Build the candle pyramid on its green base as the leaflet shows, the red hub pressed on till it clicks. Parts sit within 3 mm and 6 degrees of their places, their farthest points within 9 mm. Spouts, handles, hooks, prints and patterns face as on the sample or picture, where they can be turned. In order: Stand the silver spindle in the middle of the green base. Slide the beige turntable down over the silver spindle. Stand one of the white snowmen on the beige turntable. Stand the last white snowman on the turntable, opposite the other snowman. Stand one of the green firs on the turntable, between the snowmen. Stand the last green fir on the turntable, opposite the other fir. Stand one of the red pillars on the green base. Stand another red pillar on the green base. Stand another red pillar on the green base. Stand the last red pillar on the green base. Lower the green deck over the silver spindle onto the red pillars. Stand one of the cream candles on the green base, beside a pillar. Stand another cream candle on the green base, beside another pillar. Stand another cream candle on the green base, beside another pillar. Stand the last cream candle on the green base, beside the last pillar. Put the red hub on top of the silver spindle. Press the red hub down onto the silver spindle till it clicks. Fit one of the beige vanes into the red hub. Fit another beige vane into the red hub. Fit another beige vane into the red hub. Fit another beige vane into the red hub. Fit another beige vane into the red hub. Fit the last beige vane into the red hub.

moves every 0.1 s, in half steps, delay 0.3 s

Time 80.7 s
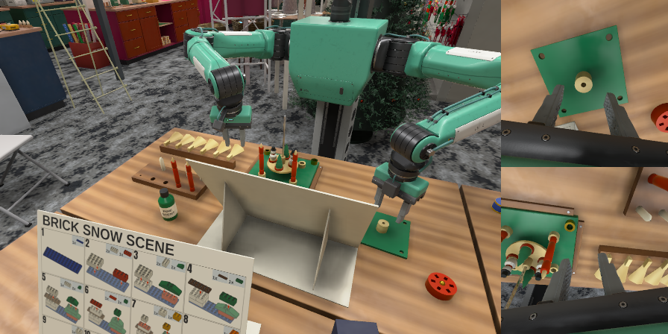C535 R480605434501597525400502498036e456549511 L589631382500600500559500419054e673554417

R371512489499440503500
R391516490498450501500
R425520494498464501500
R455522496499480503500
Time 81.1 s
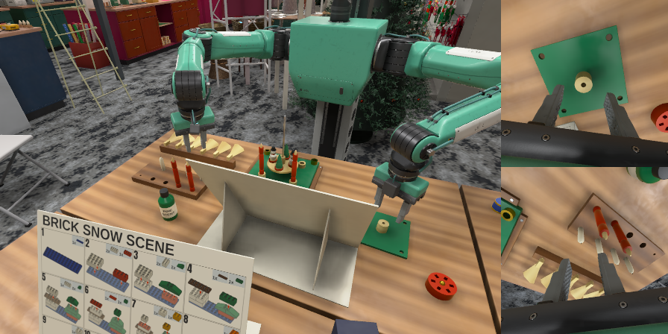C535 R451607431489597523412501452036e454550512 L589631382500600500559500419054e674554417

R480516499501490502500
hold
hold
hold
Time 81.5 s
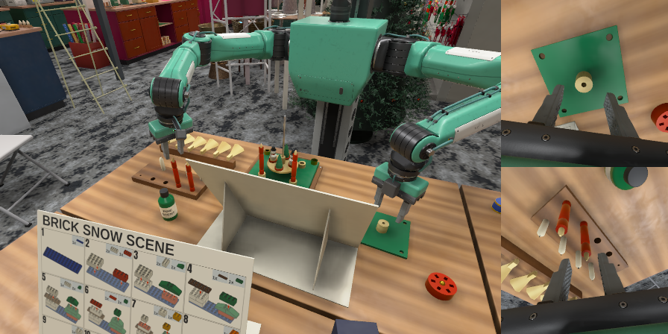C535 R439611430485597521422501437036e454552512 L589631382500600500559500419054e674554417

hold
hold
hold
R502498503
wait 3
R499508506497486499500
R498522508497474499500
